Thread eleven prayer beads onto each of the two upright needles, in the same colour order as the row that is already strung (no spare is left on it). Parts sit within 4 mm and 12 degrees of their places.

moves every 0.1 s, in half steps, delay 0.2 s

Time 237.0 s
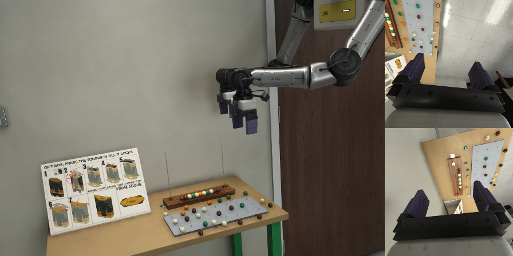C514 R534594679500600500534500406094e603552722 L539585572500600500534500406094e619535558

hold
R502500500
R510504498500502500500
R526512496500506500500
R543520493498510500500
R560528493498514498500
R574530493498518498500
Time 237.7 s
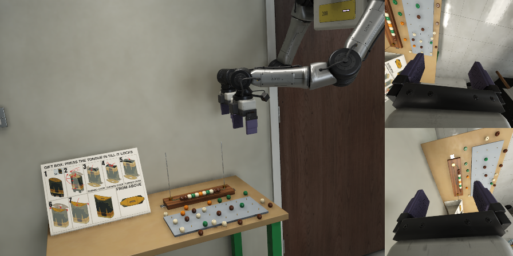C514 R537595679500600500531500405094e608553722 L538585572500600500534500406094e619535558

R588530491498522498500
R600530493498524498500e599516497
R609526498498528498500e611512497
R615520501498532498500
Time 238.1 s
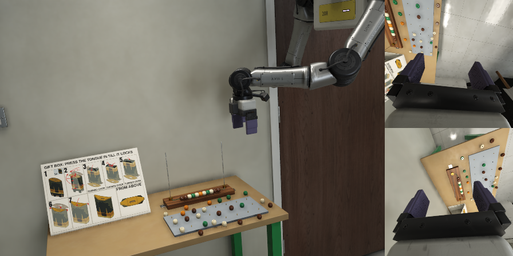C514 R554601677501600498517498402094e625557723 L538585572500600500534500406094e619535558

R616512505500536500500
R615506511500536500500
R611498513500538498500
R606490518500538498500
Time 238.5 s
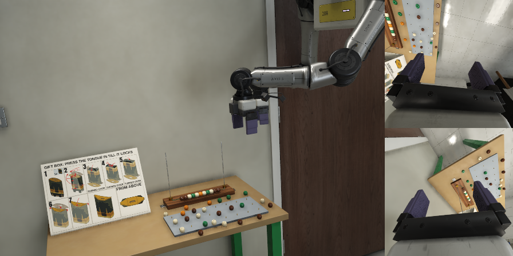C514 R578605678500600497493497400094e650556723 L539585572500600500534500406094e619535558

R596484520502536500500
R586482521504534499500e593464502
R574480521504530499500e579464502
R560480519502526500500e567466500
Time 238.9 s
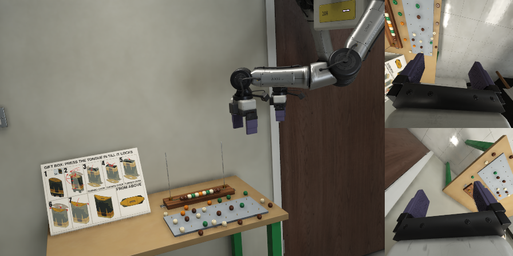C514 R602602683500600498463498407094e673550723 L539585572500600500534500406094e619535558

R549482517502522500500e554468498
R534486513504516499500
R522492509502510500500
hold
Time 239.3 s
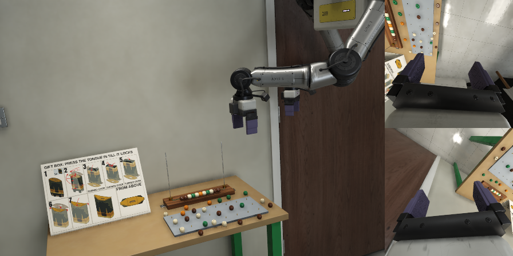C514 R612598687500600500449500414094e685543723 L539585572500600500534500406094e619535558

hold
hold
hold
L501500496
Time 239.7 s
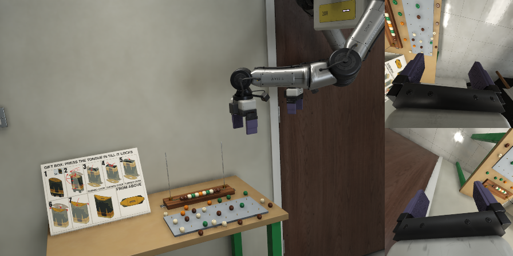C514 R613598687500600500447500415094e686542723 L538585572500600500534500406094e619535558

L504502487498500502500
L508504474497500505500e513500476
L512506462497500505500e519498465
L517508451495498507500e526498456
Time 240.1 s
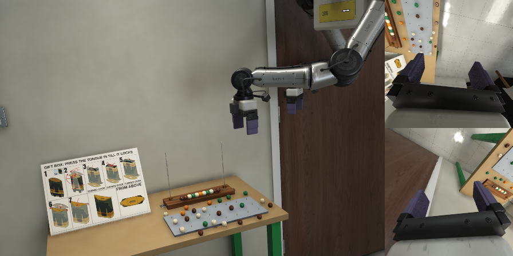C514 R613598687500600500447500415094e686542723 L539585570499600499534499406094e620536555

L524510444493498507500e532496447
L531510437493500509500e541494439
L538510430493502509500e548490432
L547512426493502507500e556484427
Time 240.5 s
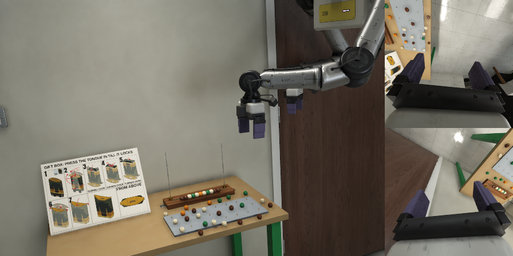C514 R613598687500600500447500415094e686542723 L545587556492600494534497406094e627535545

L557512423495502507500e561478424
L565512423495502507500e567472421
L576512426497502505500e573466422
L588512430498502502500e577460423
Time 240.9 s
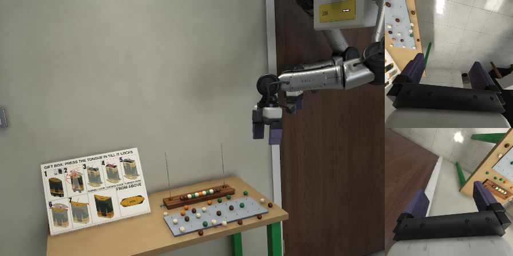C514 R613598687500600500447500415094e686542723 L556589542488599490533494406094e640530529

L597510435e580452427
L604508438500502498500e581446431
L611504445501502496500e582442439
L616502452503500493500e581438445
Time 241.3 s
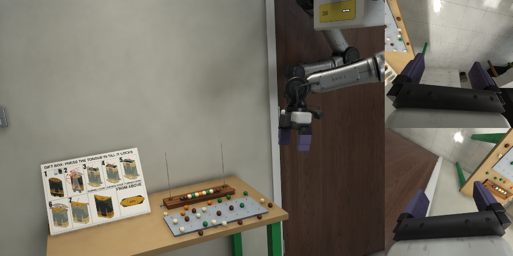C514 R613598687500600499447500415094e686542723 L579592527487599489531493405094e657521514

L619500460505496493500e578432452
L614496466507496493500e575432460
L613490471507496493500e570432467
L608488478507494493500e565434474
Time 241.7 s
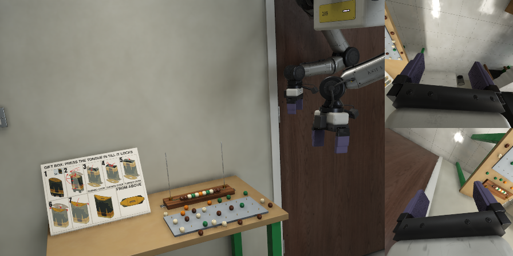C514 R613598687500600499447500415094e686542723 L601591520491599492533495406094e674507504

L601488483507492493500e558438481
L589486488507492493500e549444487
R500500500 L578486492507494493500e541450490
L564486496505494493500
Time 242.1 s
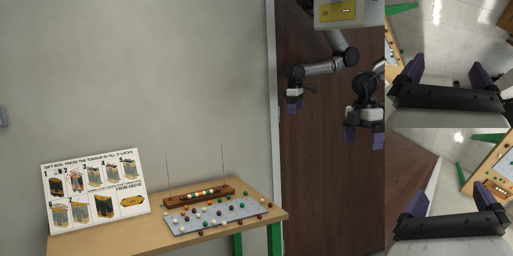C514 R613598687500600500447500415094e686542723 L622589517496600496537498407094e687493499

L548488499505494495500
L534492499
L518496499502498498500
L506498501
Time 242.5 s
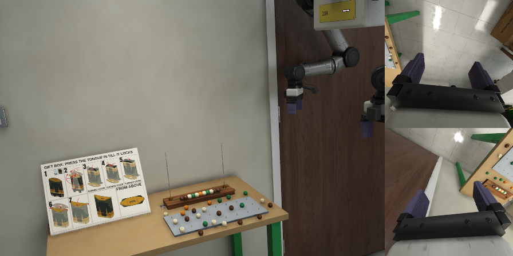C514 R613598687500600500447500415094e686542723 L634586516499600500541500409094e693486499

hold
L500500498
hold
L500500500
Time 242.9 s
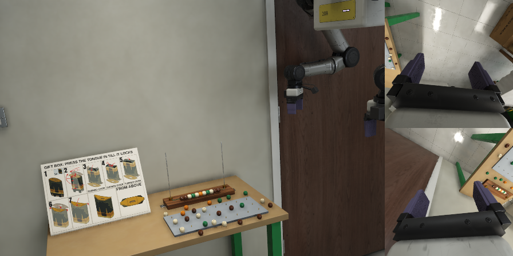C514 R613598687500600500447500415094e686542723 L634586516500600500541500409094e693486498

B500500496
B501500488
B501500478
B501500469
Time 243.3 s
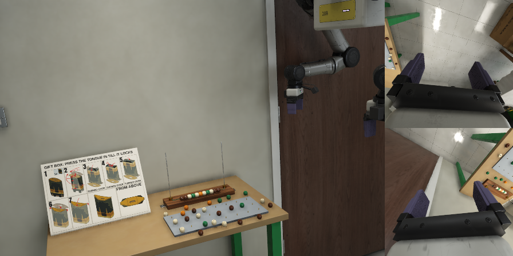C514 R614598688500600500446500416094e687542723 L633586516500600500540500408094e691486498

B502500461
B503500453
B503500446
B503501439
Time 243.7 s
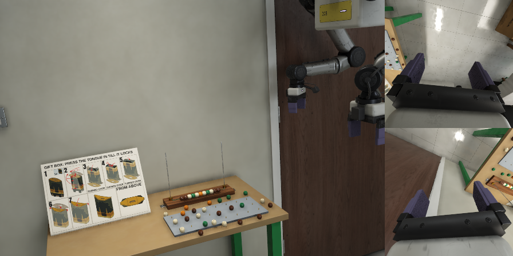C514 R618598693500600500437500422094e695542720 L618586521500600500530500405094e674486496

B503501433
B504500428
B504501424
B504502420
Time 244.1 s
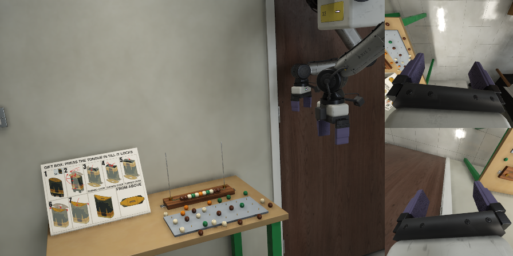C514 R626598701500600500423500436094e707542712 L593586531500600500511500401094e643486496

B504501417
B504501416
B504503415
B504503416
